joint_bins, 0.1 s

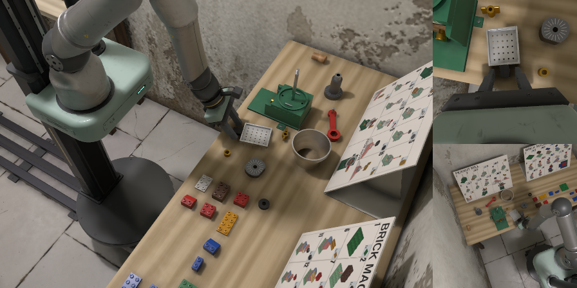R joints -8 41 20 138 32 -31 153, 432 175 798, 47 12 -88, 25 -97 0, 45. Torso joints 526. Camera 787 -477 1765, -32 48 -82, 86 51 -3

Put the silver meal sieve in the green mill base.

128 128 128 128 128 128 128 11 128
